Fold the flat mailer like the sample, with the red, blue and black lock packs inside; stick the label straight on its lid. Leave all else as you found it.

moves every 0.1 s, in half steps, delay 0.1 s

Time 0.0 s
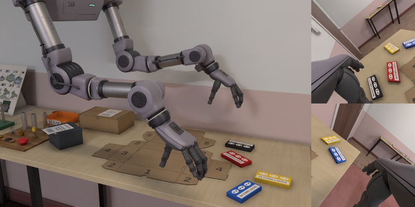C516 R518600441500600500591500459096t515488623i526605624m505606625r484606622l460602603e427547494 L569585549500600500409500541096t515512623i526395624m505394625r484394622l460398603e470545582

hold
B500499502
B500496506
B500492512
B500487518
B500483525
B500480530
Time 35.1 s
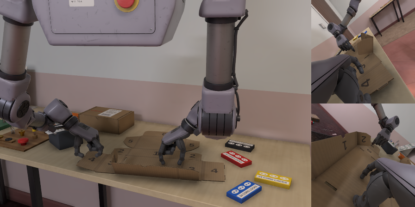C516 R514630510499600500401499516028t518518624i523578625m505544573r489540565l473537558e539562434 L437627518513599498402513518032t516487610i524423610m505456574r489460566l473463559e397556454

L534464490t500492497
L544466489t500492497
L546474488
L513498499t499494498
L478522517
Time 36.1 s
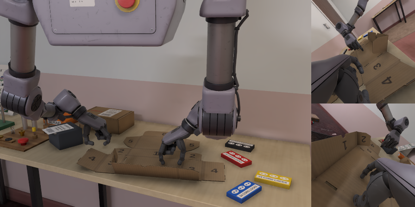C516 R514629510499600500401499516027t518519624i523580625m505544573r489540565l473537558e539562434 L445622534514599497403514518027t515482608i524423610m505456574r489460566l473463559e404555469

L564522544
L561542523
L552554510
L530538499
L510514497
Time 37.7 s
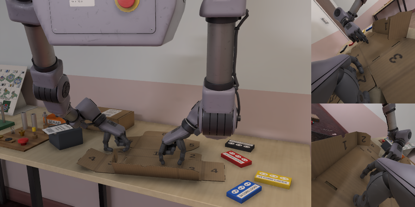C516 R514629510499600500401499516027t518519624i523580625m505544573r489540565l473537558e539562434 L460633540514599497403514518029t516484608i524423610m505456574r489460566l473463559e419552482

L512498493
L511492491t500498500
L512484493t500497499
L512476493t500495498
L518470492
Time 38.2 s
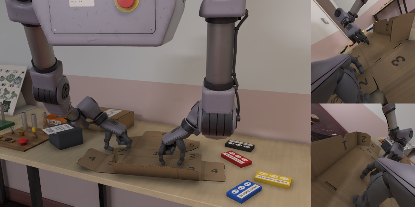C516 R514629510499600500401499516028t518519624i523579625m505544573r489540565l473537558e539562434 L462631540513599498403513518032t516487610i524423610m505456574r489460566l473463559e418553479

R507526487 L525466491t500494497
L533464488t500493497
L535468489
L517492490t500494498
L490518494
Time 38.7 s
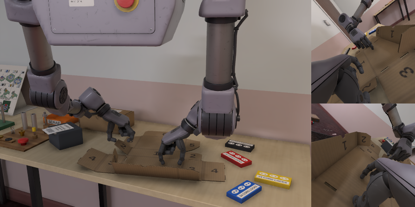C516 R514629510499600500401499516029t518518624i523579625m505544573r489540565l473537558e539562434 L466621540513599498402513518028t516483607i524423610m505456574r489460566l473463559e419555476

L471534498
L465534499t500498500
L474520499t501499501
Lt500502501
L499502498t500503501
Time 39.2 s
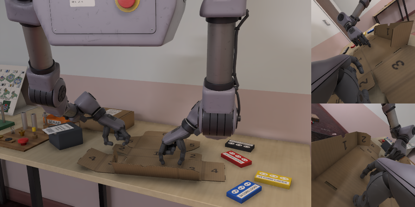C516 R514629510499600500401499517028t518519624i523580626m505544573r489540565l473537558e539562434 L459627540514599497403514518025t515480607i524423610m505456574r489460566l473463559e416553479

Lt500503501
L502504496
L511522496498500492500
L523536496497500486500
L535524492499500489500
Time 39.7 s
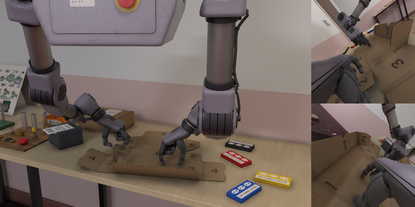C516 R514629510499600500401499517028t518519624i523580626m505544573r489540565l473537558e539562434 L461630540518598496403518518028t515483608i524423610m505456574r489460566l473463559e418551482

L540498489
L537474488
L535458489
L540458489
L549466489
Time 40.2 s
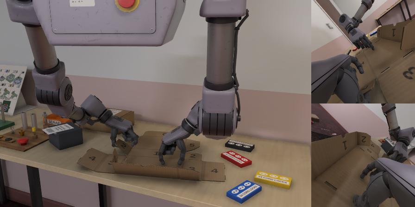C516 R514629510499600500401499517028t518519624i523580626m505544573r489540565l473537558e539562434 L471625539520598496404521518029t515484609i524423610m505456574r489460566l473463559e422555477

L559478487
L563492485
L560510484t500500499
L554524486
L541534488
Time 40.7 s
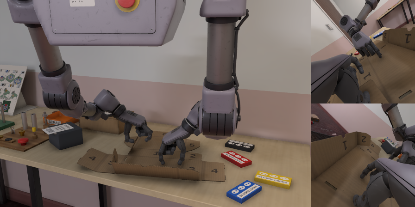C516 R514629510499600500401499517028t518519624i523580626m505544573r489540565l473537558e539562434 L485622536521598496404521518029t515484608i524423610m505456574r489460566l473463559e429555475

L529536490
L517532493
L507520496
L480488502
L455460505
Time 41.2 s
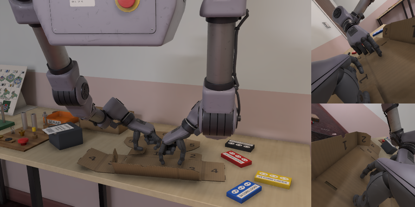C516 R514629510499600500401499517028t518519624i523580626m505544573r489540565l473537558e539562434 L492629535521598496404521518029t516484608i524423610m505456574r489460566l473463559e433554478

L435458507t500500501
L431468509
L453484506
hold
hold
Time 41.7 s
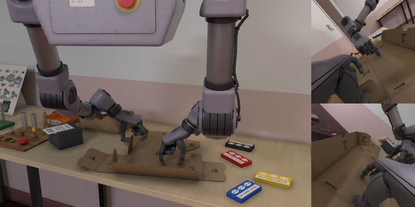C516 R514629510499600500401499516028t518519624i523580626m505544573r489540565l473537558e539562434 L478621537521598496404521518029t515484609i524423610m505456574r489460566l473463559e425555475

L500500496
L500500496
hold
R507520487501500497500t497491499i500506500 L502500495t500501500i500499500
R510486481500508496500t498504498i499492500m500500499r500500498l500501499 L499492487499500503500t500504504i500496505
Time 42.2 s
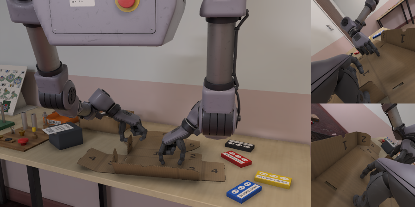C516 R514629510499600500401499517029t518518624i523580626m505544573r489540565l473537558e539562433 L478621537521598496404521518029t515484609i524423610m505456574r489460566l473463559e425556475

R515448473498518497500t500522494i498476496m500500497r500500497l500500498 L499482478501500506500t500507509i500495508
R513416474499522498500t503535489i497464490m500500497r500500497l500500498 L497476474502500508500t500510512i501491512
R513414479500522500500t502525491m500500497r500500497l500500498 L499478478500500509500t499509511i500494510
R509440479500520500500t498471502i503529500m500500504r500500504l500500503 L499488478499500507500t500506506i500496506
R505478484500512500500t498468499i503531497 L499498487500500504500i500497503
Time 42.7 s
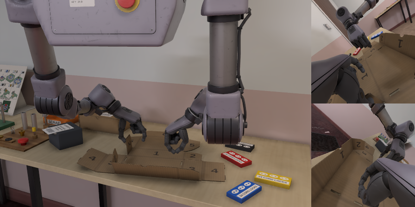C516 R517615505501600500405501531000t517542616i521552619m505544569r489540561l473538556e540563422 L477616532515599497403515518046t515495622i524413623m505456574r489460566l473463559e424558468

Rt499478492i502520491 L499502494t500500501i500498501
Rt500500491i500501494
Rt501512498i499488497m500500498r500500498l500500499 L501500502
Rt500499498i500500497m500500501r500499500l500500501 L500500500
R499500498t500497500i500502500m500500501r500500501l500500501
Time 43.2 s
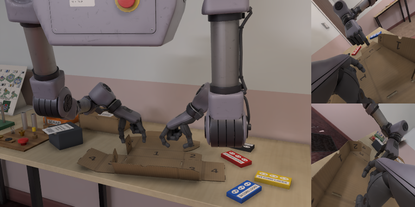C516 R518612503501600500407501536022t516521612i523572613m505544573r489540565l473538559e541563419 L477616531513599497403514518049t515497625i524410626m505456574r489460566l473463559e424559466

R502490495501506502500t499497497i500502497r500500501 L499502494502500503500
R505478488503514505500t500499498i500501498 L497502483502500508500
R509482467503524505500l500500499 L498506469501500511500
R511494446505530504500 L500508459502500512500
R511504434506532506500 L500514459502500512500
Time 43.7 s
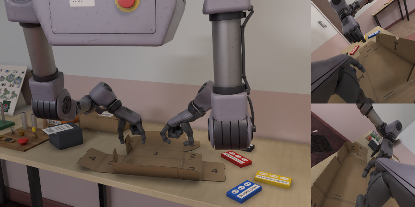C516 R519609499498600502412498547028t516517609i524576610m505544574r489540566l473538560e543562408 L477616527507600499402507518049t515497625i524410626m505456574r489460566l473463559e424560460

R511506430506532506500 L501522465
R511506434506534506500 L503528473501500506500
R508506438506532506500 L501528474501500506500
R509506435504532507500 L503526480
R509508435504532507500 L502526487
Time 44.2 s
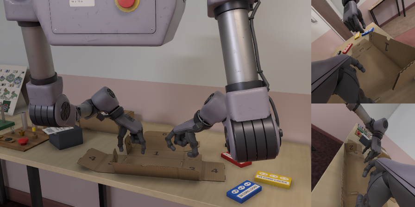C516 R521610481494599508431490571029t516517609i524577610m505544574r489540566l473538559e547553381 L477623518500600500402500518049t515497625i524410626m505456574r489460566l473463559e426562453

R509524447505526504500 L502526495
R506544462504518502500 L501526497
R502538478501512502500 L500518500
R501518493
hold
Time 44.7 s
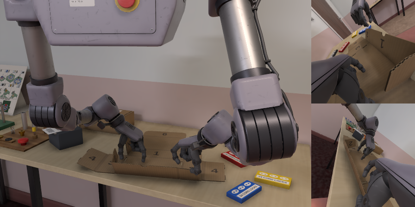C516 R523617470492599511446486583029t516517609i524577610m505544574r489540566l473538559e545548371 L477629516500600500402500518049t515497625i524410626m505456574r489460566l473463559e426562453

R501500502
hold
hold
L501500502
L500500504
hold
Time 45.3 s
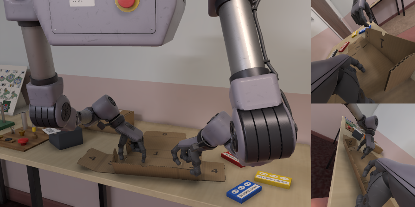C516 R523617470492599511446486583029t516517609i524577610m505544574r489540566l473538559e545548371 L477629517500600500402500518049t515497625i524410626m505456574r489460566l473463559e426562453

hold
hold
L500502500
L500506500
L500512500
L500514500
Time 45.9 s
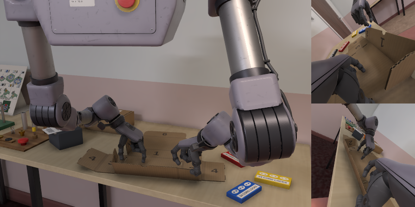C516 R523617470492599511446486583029t516517609i524577610m505544574r489540566l473538559e545548371 L477629517500600500402500518049t515497625i524410626m505456574r489460566l473463559e426562454

L499516498t500502500
L499520498t500497500i500504500
L496522498t500492500i500508500m500500497r500500498l500499498
L496522498t499489500i499510500r500500497l500500497
Lt499490501i500508501m500500497r500500497
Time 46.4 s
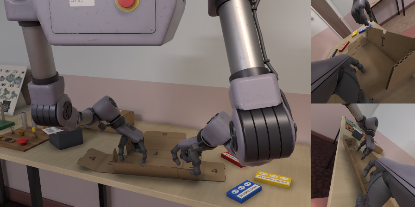C516 R523617470492599511446486583029t516517609i524577610m505544574r489540566l473538559e545548371 L477630517500600500402500518050t516499624i524411625m505456572r489460565l473462558e427562454

Lt499492501i500506501m500500497r500500497l500500498
Lt499494501i500504501m500500497r500500497l500500498
Lm500500497l500499498
Lt499493500i500505500r500499498
R501506502 Lt499491500i500507500m500500498l500499499
R501524518 Lm500500497r500499498l500499498
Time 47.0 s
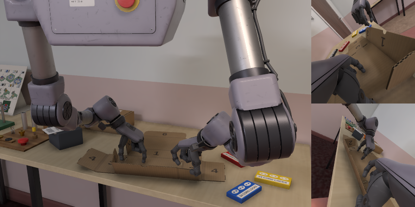C516 R523617470492599511446486583029t516517609i524577610m505544574r489540566l473538559e545548372 L477630517500600500402501518050t516499624i524412625m505456567r489459560l473462554e427562455

R504540535 L495522496t499492501i500505501m500499498r500499498
R506542543 Lt499494501i500504501r500499499
R509530545500498500500 Lt499495500i500503500m500500501r500500501l500500501
R511502549502488499500 Li500503500m500501503r500500502l500500502
R507478553501480497500 Lr500501503
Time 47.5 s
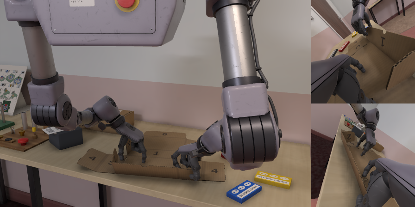C516 R524626480492599511444486582029t516517609i524577610m505544574r489540566l473538559e544555384 L477630518500600500402501518050t516498624i524411625m505456566r488458558l473461553e427562455

R497472559499472498500 Lt499496501i500502501m500500502l500501502
R483476560500468500500 Lt499497501m500500502r500500502
R466484545500468500500 Lm500500502r500500502l500501502
R451494528498468501500t499501499 Li500501500m500500502
R444504515498468501500 Lt499496500i500501500m500500502
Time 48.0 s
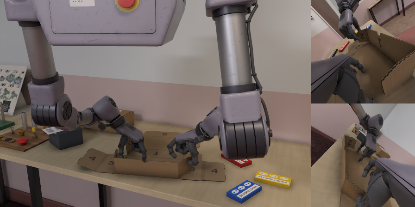C516 R519620494490599509424486564029t516516609i524577610m505544574r489540566l473538559e542561401 L477630517501600500402501518050t517499624i524412626m505456570r489459562l473462556e427562455

R443510505500468500500 Lt499495500i500503500m500500501
R442514496500470500500 Lm500500499r500500499l500500499
R447516488498474501500 Lt499496501i500502501
R453518478498476501500 Lt499497501
R463518475500482500500 Li500501500m500500501r500500501l500500501
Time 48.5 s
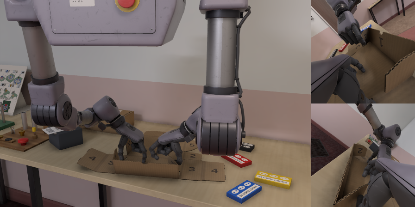C516 R505624494488599506410486541029t515516608i524577610m505544574r489540566l473538559e532562408 L477630518501600500402501518050t517498624i524411626m505456570r489459562l473462556e427562455

R474518474500490500500
R491512484501500502500 Lt499495500i500503500
R529492511500516500500 Li500504501m500500499r500500499l500500499
R565474530500528500500 Li500503501
R582470527500530500500t501500501 Lt499497501
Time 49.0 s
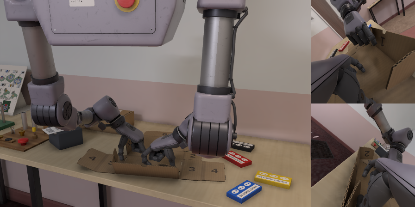C516 R504625493488599506410486542029t515517608i524577610m505544574r489540566l473538559e534562406 L477630518500600500402500518049t517498624i524410625m505456570r489459562l473462556e427562455

R576478512498522501500 Li500502500
R567486508500506500500 Lt498497500m500500501r500500501l500500501
R557492511502488499500
R549496514500472500500 Lt499494501i500504501
R547500515500464500500 Lt499495501i500503501m500500499r500500499l500499499
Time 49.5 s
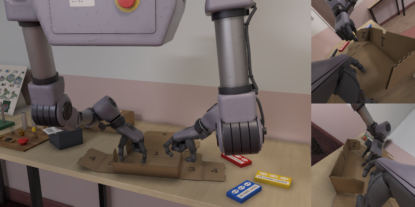C516 R521620496488599507414486549029t516517609i524577610m505544574r489540566l473538559e546561407 L477630518500600500402500518050t516499624i524411625m505456570r489459562l473462556e427562455

R552502514500464500500 Lt499496501i500502501
R558506509499470498500 Li500503500
R574512502499478498500 Lt499493500i500505500
R588520494500486500500 Lt499492500i500506500m500500498r500500499l500500499
R594526488500492500500 Lt499493500m500500497r500499498l500500498
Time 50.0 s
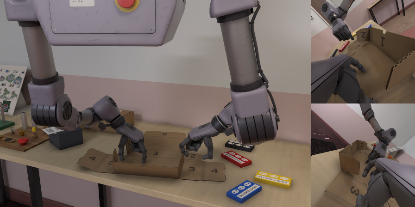C516 R536621499487599504404486523029t516517609i524577610m505544574r489540566l473538559e559560420 L477630518500600500402500518049t517498625i524411625m505456569r489459561l473461555e427562455

R586530486499496498500 Lt499494501i500504501
R563538490499498498500 Lt499495501i500503501
R535540492500498500500 Lt499496501i500502501m500500501r500500501l500500501
R514526497 Li500502500m500500502r500501502l500500502
Lt499493500i500506500r500501501l500500501
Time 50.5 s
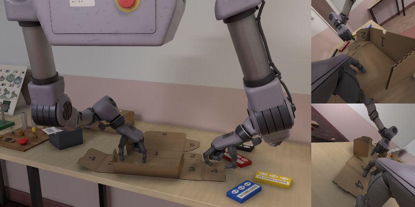C516 R555630497486599503403486518029t516517609i524577610m505544574r489540566l473538559e568556425 L477630518500600500402500518049t517498625i524411626m505456567r488458560l473461554e427562455

Lt499491500i500508500m500500499r500500499l500500499
R499500498 Lm500500497r500499497l500499498
Lt499492501i500506501
Lt499495501i500504501
R502508499 Lt499496500i500503500m500500501r500500501l500501501
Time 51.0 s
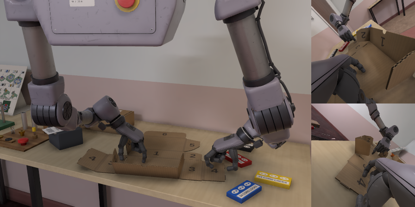C516 R556631496486599503403486518029t516517609i524577610m505544574r489540566l473538559e568556425 L477630518500600500402501518050t517498624i524411626m505456566r488458558l472460553e427562455

R499516498 Lt499495500i500503500m500500503r500501502
R491514500 Lt499493500i500505500m500500502
R483508503 Lt499494501i500504501
R480504502 Lt499496501i500503501
R484502500t499500500 Li500502501m500500501r500500501l500500501
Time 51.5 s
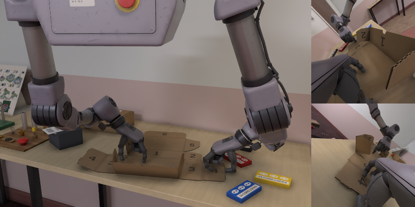C516 R554633497486599503403486518029t516516608i524577610m505544574r489540566l473538559e567557426 L477630518500600500402501518050t517499624i524411625m505456568r488459560l473461554e427562455

R487500498 Lm500500502
R490494499 Lt499493500i500504500l500500501
R490486499t500503499 Lt499489500i500507500m500500499r500500499l500500499
R488478500 Lm500500497r500499497l500499498
R487474501t500504498 Lt499491501i500505501
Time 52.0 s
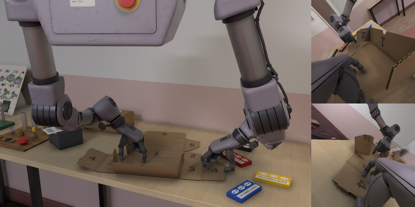C516 R553631497487599503403487518032t515514610i524577610m505544574r489540566l473538559e566557425 L478630517501600499402501518050t517500624i524412625m505456568r488459560l473461555e427562455

R482470501t500505498 Lt499493501i500503501m500499498
R476466502 Lt499494501i500502501
R470462503t500506498 Li500502500m500500501r500500502l500501501
R460464507t500507498 Lt499492501i500503500
R453468506t500507498 Lt499489500i500505500r500500501
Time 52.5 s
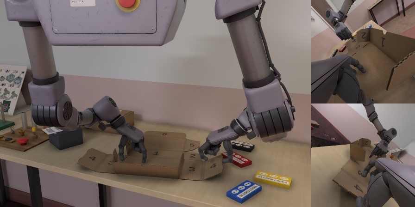C516 R549622498487599503403487518031t515514609i524577610m505544574r489540566l473538559e566557421 L478630517501600499402501518051t516500624i524413626m505456567r488458559l473461554e427562455

R481490506t500506498 Lm500500499r500500499l500499499
R522514506499500503500 Lm500499498r500500498l500499498
R537522525 Lt499492501i500505501
R525512552t500499501 Lt499494501i500504501
R507504577t500497502 Lt499496501i500503501m500501501r500500501l500501501
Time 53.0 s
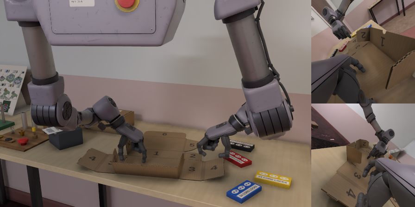C516 R551621502486599503403486519025t516520606i524577610m505544574r489540566l473538559e567556429 L477630518501600500402501518050t516498624i524411626m505455565r488458558l472461552e427562455

R494500586t500497502 Li500502500m500501503r500501502l500501502
R477506582t500498501 Lm500501503r500501503l500501503
R463516569 Lt499494500i500504500
R452536550t500499500 Lt499495500
R454552533
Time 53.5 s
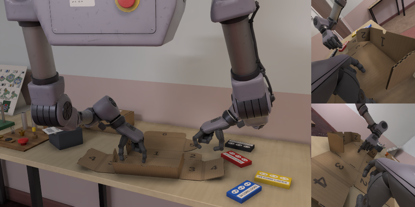C516 R545624523486599503403486518028t516517608i524577610m505544574r489540566l473538559e561553451 L477630518500600500402500518049t517498624i524411625m505456568r489459561l473462555e427562455

R468544516 Lt499496501i500503501
Lt499497501i500502501m500500501
Lr500500501l500500501
R502502496 Li500502500m500500502r500500502
Lt499493500i500506500m500500501r500500501
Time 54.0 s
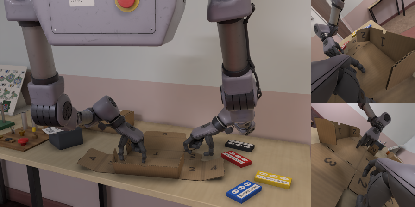C516 R540631527486599503403486518029t516517608i524577610m505544574r489540566l473538559e558551456 L477630518501600500402501518049t517498625i524411626m505456569r489459561l473462556e427562455

Lt499490500i500508500m500500498r500499498l500499498
R502506499 Lt499491500m500500497
R501516497 Lt499493500i500506500m500500497r500500497l500500498
R501514497 Lt499494501i500504501m500499498r500500498l500500498
Lt499495501i500503501r500500499l500500499
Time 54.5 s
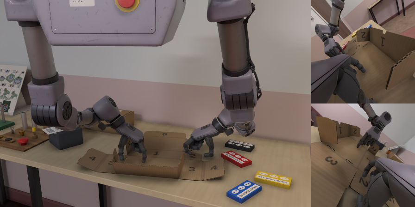C516 R540633526486599503403486518029t516517608i524577610m505544574r489540566l473538559e558551457 L477630518501600500402501518050t517499624i524411625m505456567r488459559l473461554e427562455

R493502499 Lt499496501i500502501m500500501r500500501l500500501
R485502502 Li500502500m500501503r500501502l500501502
R480502502 Lt499494500i500504500r500501502
R487502501 Lt499492500i500506500m500500501
R490498499 Lt499493500m500499498r500499499l500499499
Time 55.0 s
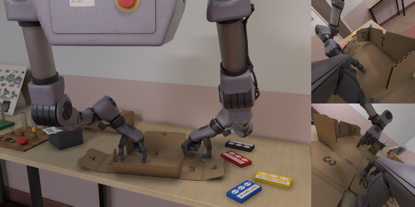C516 R538633527487599503403487519030t516516608i524577610m505544574r489540566l473538559e556551457 L477630518501600500402501518050t517499624i524412625m505457569r489459561l473462555e427562455

R490492499 Lt499493501i500504501
R490484499 Lt499495501i500502501m500500499
R488476500t500503499 Lm500501501r500500501l500500501
R485470502 Lm500501502
R480466502 Lt499492500i500504500m500500501
